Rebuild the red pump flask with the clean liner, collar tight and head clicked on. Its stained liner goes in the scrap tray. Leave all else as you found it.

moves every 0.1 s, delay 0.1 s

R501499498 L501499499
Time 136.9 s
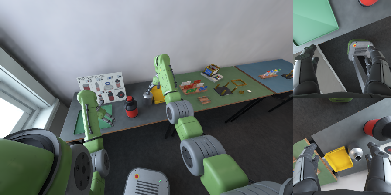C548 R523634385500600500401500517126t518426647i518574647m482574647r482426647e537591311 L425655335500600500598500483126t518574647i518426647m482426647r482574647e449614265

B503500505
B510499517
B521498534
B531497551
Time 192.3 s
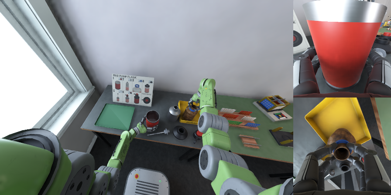C548 R601669373500600499578500437023t520480646i518519646m482518646r482481646e574603301 L513697355581512558558500419103t518561647i518441647m482442647r482560647e453647255

Rt499487500i500514500m500515500r500486500
Rt499486501i500516500r500485500
R499497498t499493501i500515500m500509500r500485500
R498492498i500504500m500502500r500492500
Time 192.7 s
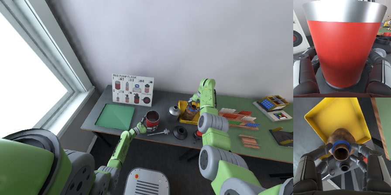C548 R601669373500600499578499437048t519468646i518532646m482531646r482469646e574603301 L513697355581512558558500419103t518561647i518441647m482442647r482560647e453647255

R493480499i500498500r500500501
R484472499r500504500
R469474498r500504500
R454482497r500503500
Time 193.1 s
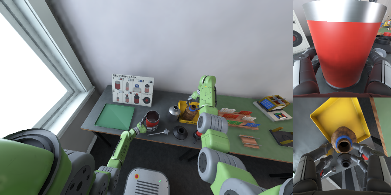C548 R597661373500600499577500437049t519468646i518533646m482532646r482466646e572602300 L513697355581512558558500419103t518560648i518441647m482442647r482560647e453647255

R444490498500500500500
R441496498
R445501498500501500500
R453505498
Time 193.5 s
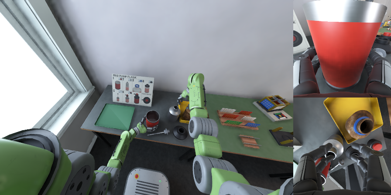C548 R575658373500600500577500437048t519468646i518532646m482532646r482468646e562605298 L513697355581512558558500419103t518561647i518441647m482442647r482560647e453647255

R467506498
R480507498
R491504499
hold
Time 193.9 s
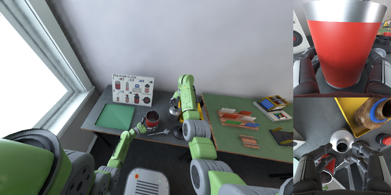C548 R563661373501600500577499436048t519468646i518532646m482532646r482468646e556607296 L513697355581512558558500419103t518561647i518441647m482442647r482560647e453647255

R500499499501500500500
hold
hold
R501503498
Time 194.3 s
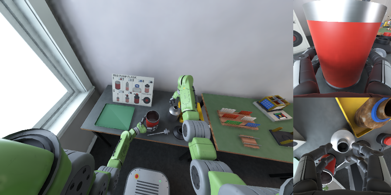C548 R563661373501600500577500436048t519468646i518532646m482532646r482468646e555608296 L513697355581512558558500419103t518561647i518441647m482442647r482560647e453647255

R502508498500500501500
R502515498
R502518499
R501517499
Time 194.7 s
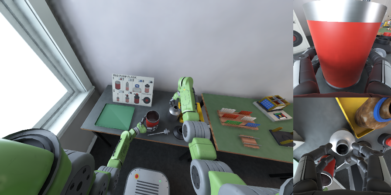C548 R563665372500600500577500436048t519468646i518532646m482532646r482468646e556610296 L513697355581512558558500419103t518561647i518441647m482442647r482560647e453647255

R500511499
R500505499
hold
hold
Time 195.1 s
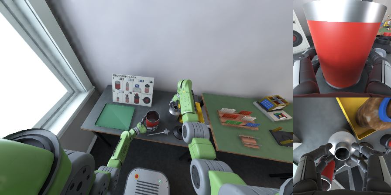C548 R563670373500600500577500436048t519468646i518532646m482532646r482468646e556612296 L513697355581512558558500419103t518561647i518441647m482442647r482560647e453647255

hold
Rt500505500i500495500m500495500r500505500
Rt500511500i500490500m500489500r500511500
Rt500512500i500489500m500489500r500512500
Rt500512500i500489500m500489500r500512500
Rt500505500i500491500m500496500r500505500
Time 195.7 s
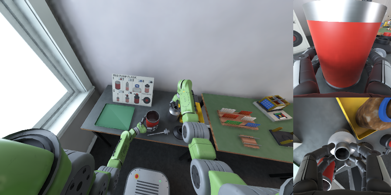C548 R563670373500600500577500436028t519479646i518523646m482522646r482478647e556612295 L513697355581512558558500419103t518561647i518441647m482442647r482560647e453647255

Ri500496500m500501500r500499500
Rt500512495i500483494m500482493r500518493
Rt500525488i500467483m500465482r500536481
Rt500525487i500467481m500464481r500537480
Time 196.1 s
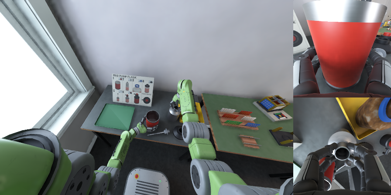C548 R563670373500600500577500436021t519482646i518519646m482520646r482481646e556612295 L513697355581512558558500419103t518561647i518441647m482442647r482560647e453647255

Rt499520490i500471485m500470485r500530484
R500496499t498519491i500472486m500471486r500529485
R500491499m500472486
R499481499
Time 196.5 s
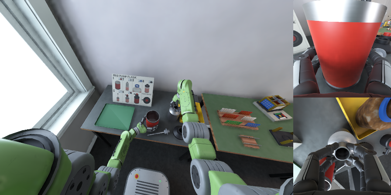C548 R563670372500600500577500436017t520485645i518517645m482517645r482484645e556612295 L513697355581512558558500419103t518561647i518441647m482442647r482560647e453647255

R499469498
R497458498t498521490i500470484m500469484r500531484
R495450497t498523488i500467481m500466481r500534481
R491446496t498524487i500465480m500465480r500535479
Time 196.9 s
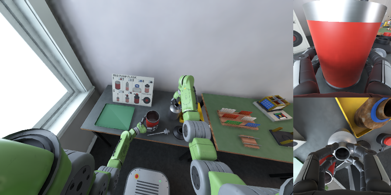C548 R563659372500600500577501436017t520485645i518517645m482517645r482484646e556607296 L513697355581512558558500419103t518561647i518441647m482442647r482560647e453647255

R487445495r500535480
R481448493i500466481
R475450491e489463498 Le500501501
R468457487e486465494 Le500502501
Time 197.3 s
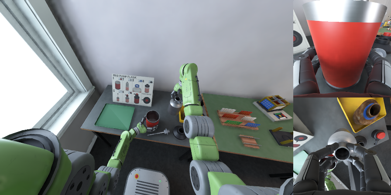C548 R558638371500600501577501436016t520485645i518517645m482517645r482484645e554596296 L513697355581512558558500419103t518561647i518441647m482442647r482560647e453647255

R460463485 Le500499502
R454474483
R451484482
R450495480499499501500i501465480m501465480r501535480
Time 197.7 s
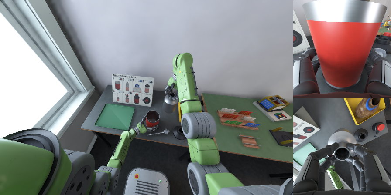C548 R540623365500600501577501436016t520485645i518517645m482517645r482484645e545585291 L513698355581512558558500419103t518561647i518441647m482442647r482560647e453647255

R449502481
R453509482
R460513485e484510492
R471513488e489509494
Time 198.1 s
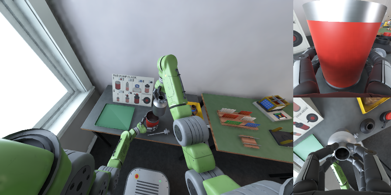C548 R523624359499600500578501437016t520485645i518517645m482517645r482484645e539587288 L513697355581512558558500419103t518561647i518441647m482442647r482560647e453647255

R481510492e493507496
R491507495e497504499
hold
hold
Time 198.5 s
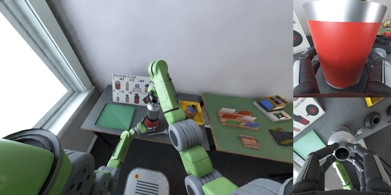C548 R514628356499600500578501437016t520485645i518517645m482517645r482484645e535590285 L513697355581512558558500419103t518561647i518441647m482442647r482560647e453647255

hold
R500505499
R499511499499501500500
R500516499e500507500
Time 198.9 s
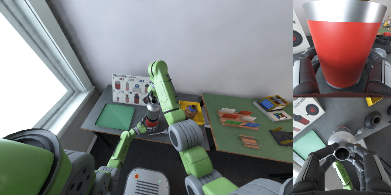C548 R514629356499600500577501437016t520485645i518517645m482517645r482484645e535590285 L513697355581512558558500419103t518561648i518441647m482442647r482560647e453647255

R500518499500500500500e501508498
R500524498
R500528498t498523488i501465480m501465480r501535480
R501535498i501465480m501465480r501535480
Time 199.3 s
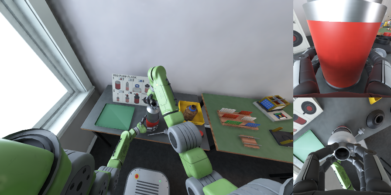C548 R513637356499600499577500436016t520485645i518517645m482517645r482484645e535594285 L513697355581512558558500419103t518561647i518441647m482442647r482560647e453647255

R501541499i501465480m501465480r501535480
R501544499i501465480m501465480r501535480
R500542499i501465480m501465480r501535480
R500535498i501465480m501465480r501535480
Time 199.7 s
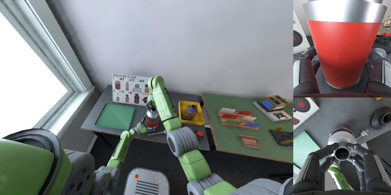C548 R513653356499600499577500436016t520485645i518517645m482517645r482484645e536605284 L513697355581512558558500419103t518561647i518441647m482442647r482560647e453647255

R500527498i502465480m502465480r502535480
R500518499i502465480m502465480r502535480
R501512499i502465480m502465480r502535480
Ri502465480m502465480r502535480
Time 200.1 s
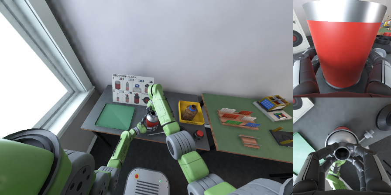C548 R513667356499600499577500436016t520485645i518517645m482517645r482484645e536612283 L513697355581512558558500419103t518561647i518441647m482442647r482560647e453647255

Ri502465479m502465480r502535480
Ri502465479m502465480r502535480
R501501499i502465479m502465480r502535480
Rt499518491i501472486m501472486r501528486
Rt499506498i501490497m501490497r501510497
Rt500499500i500501500m500501500r500499500
Rt500499500i500501500m500501500
